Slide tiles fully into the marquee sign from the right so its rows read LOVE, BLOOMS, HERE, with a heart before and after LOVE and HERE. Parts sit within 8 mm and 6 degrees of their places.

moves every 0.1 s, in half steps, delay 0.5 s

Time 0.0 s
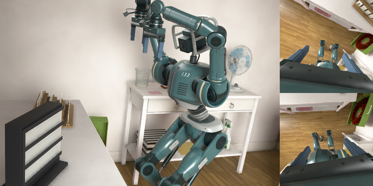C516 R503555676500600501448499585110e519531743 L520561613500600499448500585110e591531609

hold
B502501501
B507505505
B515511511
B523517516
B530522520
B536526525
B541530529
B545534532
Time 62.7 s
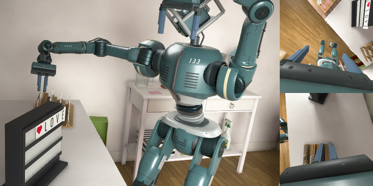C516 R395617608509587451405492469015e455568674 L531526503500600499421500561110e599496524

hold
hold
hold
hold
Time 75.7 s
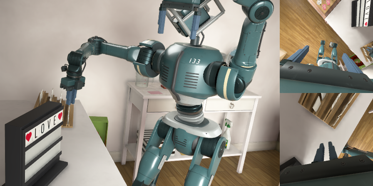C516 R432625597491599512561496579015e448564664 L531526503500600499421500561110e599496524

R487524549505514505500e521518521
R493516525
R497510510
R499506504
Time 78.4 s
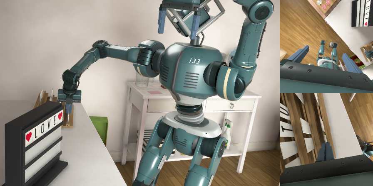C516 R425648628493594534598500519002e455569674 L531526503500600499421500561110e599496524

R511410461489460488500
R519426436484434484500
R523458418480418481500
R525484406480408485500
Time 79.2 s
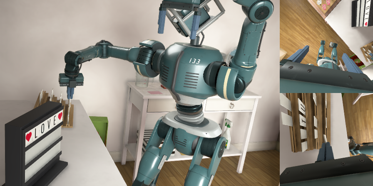C516 R427625620492597524589496546002e458570677 L531526503500600499421500561110e599496524

R525498402478404511500
R525498404478404515500
R525498406479406521500
R525498406480408528500e481484463 Le500500500
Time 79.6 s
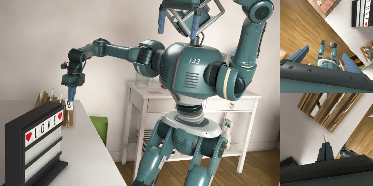C516 R432623600491600503539501592002e453567672 L531526503500600499421500561110e599496524

R525498404481408534500
R521496400481412536500
R520498394483420538500
R512498395486438532500
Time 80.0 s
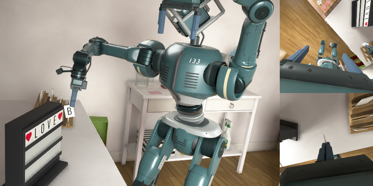C516 R438623580489598481470516594002e449565666 L531526503500600499421500561110e599496524

R502498407491464521500
R493498428495484509500
R490498452
R492500471e496490469
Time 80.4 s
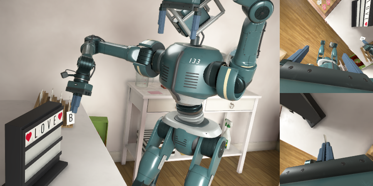C516 R443623559488591459415512552002e444562656 L531526503500600499421500561110e599496524

R494500483
R497500490
R499500496
hold
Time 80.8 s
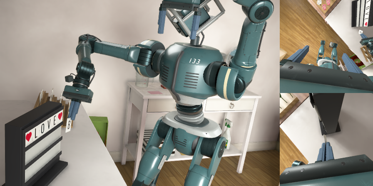C516 R444622540488585449403500522002e440560641 L531526503500600499421500561110e599496524

hold
hold
hold
R499500492
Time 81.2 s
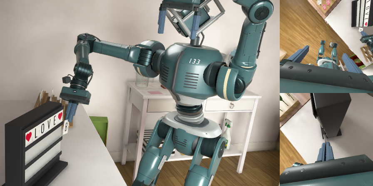C516 R443622535488585449402500522002e439559636 L531526503500600499421500561110e599496524

R496498485
R494498487498502500500
R493500493
R496504497
R496508497502500502500
R497508494506500501500
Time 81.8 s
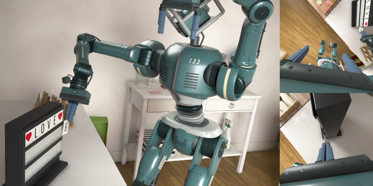C516 R443622535488585449403500522002e439558635 L531526503500600499421500561110e599496524

R497504492512500498500
R496496487519500494500
R494494483525502495500
R495494477523502495500
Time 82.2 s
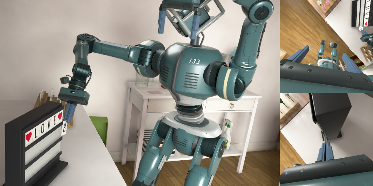C516 R442622533488585448403500523002e439559634 L531526503500600499421500561110e599496524

R495496477517500496500
R498498482
R500498488502500500500
hold
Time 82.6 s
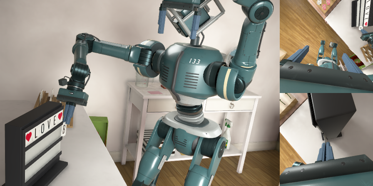C516 R442623531490589455403500522002e439557629 L532525503500600499421500561110e599496524

hold
hold
R500500500500500500513
hold
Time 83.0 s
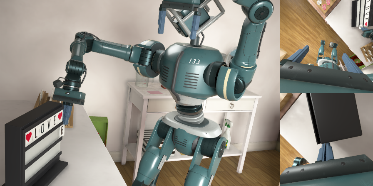C516 R441622527492594467403500522002e439555619 L531526503500600499421500561110e599496524

hold
hold
R503498510
R508494529
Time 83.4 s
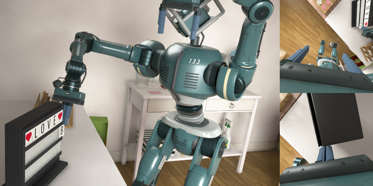C516 R441622526492594467403499523002e440555618 L531526503500600499421500561110e599496524

R506494557500506498500
R499496585503516494500
R488500601510536489500e503498583
R476506606517562482500e505500567
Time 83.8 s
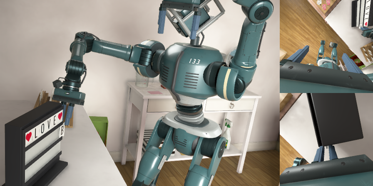C516 R441622526492594467403499523015e440555618 L531526503500600499421500561110e599496524

R470510601519584478500e507502553
R469512595521594481500
R470510591522594487500
R468508589521594493500
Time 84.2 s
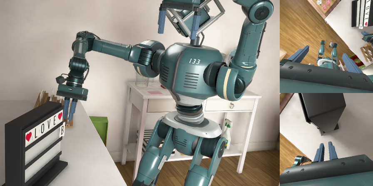C516 R441621540491595469405501531015e439555629 L531526503500600499421500561110e599496524

R470508589520594499500
R470508589522594503500e507502525
R470508589521594507500e507500523
R470508587520594513500
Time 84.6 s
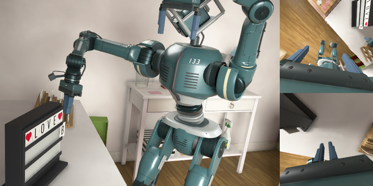C516 R435623561491599488440505580015e441556641 L531526503500600499421500561110e599496524

R470508589522594517500
R470508589521592523500
R470508589520592529500
R472508591520590533500
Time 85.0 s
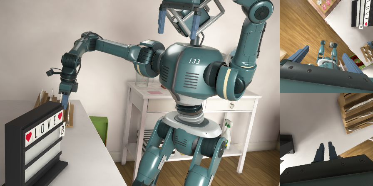C516 R429624580491599509505491599015e442557648 L531526503500600499421500561110e599496524

R470510591518578533500
R467514592516564530500
R471518583511544522500
R480518562507522511500
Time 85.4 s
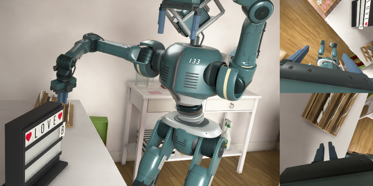C516 R422626599490595531568484572015e444559653 L531526503500600499421500561110e599496524

R487514535503506504500
R494510515
R497508506500500500500
hold
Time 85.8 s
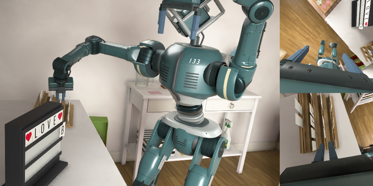C516 R415628618491588547597497525015e446563660 L531526503500600499421500561110e599496524

hold
hold
hold
hold
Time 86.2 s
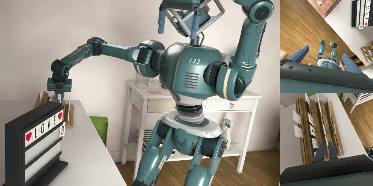C516 R413631625491587549598500519015e448565664 L531526503500600499421500561110e599496524

R500516500
R500532502
R500542502
R498544500
R498540500
R500534500
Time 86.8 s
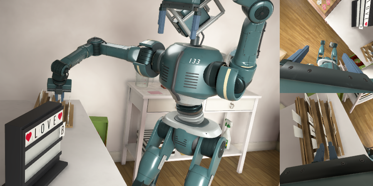C516 R413632625491587549598500519015e448565664 L531526503500600499421500561110e599496524

R500520500
hold
hold
hold
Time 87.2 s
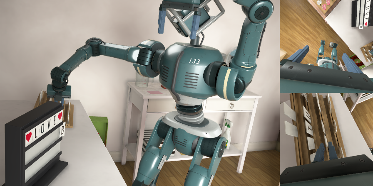C516 R413641625491587549598499519015e447566662 L531526503500600499421500561110e599496524

R500500500500500500485
hold
hold
hold
R502492500
